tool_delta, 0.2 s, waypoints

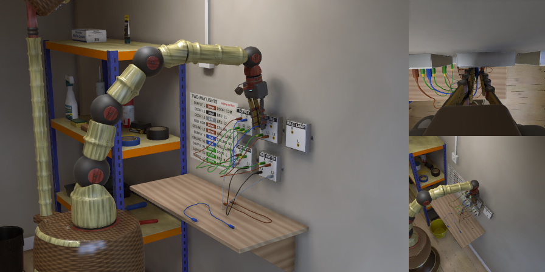R 223 481 2143, 16 98 11, 59 -1 -81, 14. Base. Camera 854, 0 24 97, 100 0 0

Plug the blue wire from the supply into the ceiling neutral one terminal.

R500500500500500500507 B500500500
